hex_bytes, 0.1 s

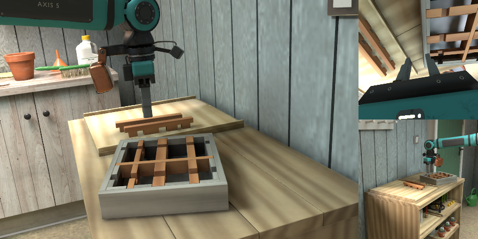R -96 230 831, 0 100 -1, 15 -1 -99, 37. Camera 348, -2 30 95, 100 8 0

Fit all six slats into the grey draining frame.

82A6E781F8027FE7C0A9C
